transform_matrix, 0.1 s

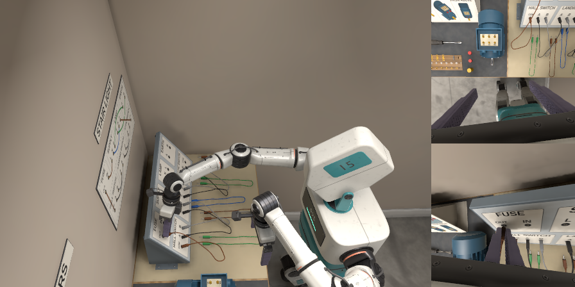R 690 -132 1025, 23 29 -93, -33 -88 -35, 10. L 364 74 1230, 0 0 -100, 0 -100 0, 128. Base. Camera 580 608 2427, -9 -64 -76, -99 17 -2
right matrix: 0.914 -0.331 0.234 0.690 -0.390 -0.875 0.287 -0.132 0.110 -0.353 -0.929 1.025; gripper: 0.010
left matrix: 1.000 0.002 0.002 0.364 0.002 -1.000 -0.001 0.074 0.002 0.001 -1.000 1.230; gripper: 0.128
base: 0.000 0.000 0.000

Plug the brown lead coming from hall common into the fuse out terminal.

right matrix: 0.906 -0.323 0.275 0.702 -0.396 -0.876 0.277 -0.134 0.152 -0.359 -0.921 1.017; gripper: 0.000
left matrix: 1.000 0.002 0.001 0.365 0.002 -1.000 -0.001 0.074 0.001 0.001 -1.000 1.229
